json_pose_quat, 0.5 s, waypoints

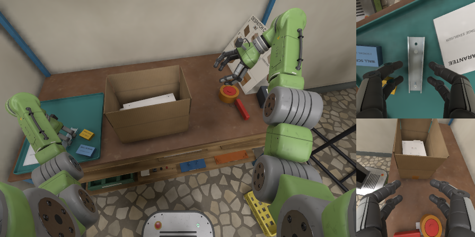R 639 -179 291, -2 66 -75, 97 19 14, 60, tips 19 -38 147, 18 38 146, -18 38 146, -18 -38 146. L 475 544 37, 0 0 -100, 18 98 -1, 53, tips 18 35 146, 18 -34 146, -18 -35 147, -18 35 146. Base. Head 0 55. Camera 107 1 737, 57 0 -82, 0 -100 0
{"right": {"position": [0.639, -0.179, 0.291], "rotation": [0.224, -0.575, -0.738, -0.272], "gripper": 0.060, "thumb": [0.019, -0.038, 0.147], "index": [0.018, 0.038, 0.146], "middle": [-0.018, 0.038, 0.146], "ring": [-0.018, -0.038, 0.146]}, "left": {"position": [0.475, 0.544, 0.037], "rotation": [0.002, -0.089, -0.996, 0.002], "gripper": 0.053, "thumb": [0.018, 0.035, 0.146], "index": [0.018, -0.034, 0.146], "middle": [-0.018, -0.035, 0.147], "ring": [-0.018, 0.035, 0.146]}, "base": [0.000, 0.000, 0.000], "head": [-0.001, 0.960]}

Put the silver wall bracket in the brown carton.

{"right": {"thumb": [0.019, -0.038, 0.146]}, "left": {"position": [0.476, 0.544, 0.020], "rotation": [-0.001, -0.086, -0.996, -0.001], "gripper": 0.051, "thumb": [0.018, 0.033, 0.146], "index": [0.018, -0.032, 0.146], "middle": [-0.018, -0.032, 0.147], "ring": [-0.018, 0.033, 0.146]}}
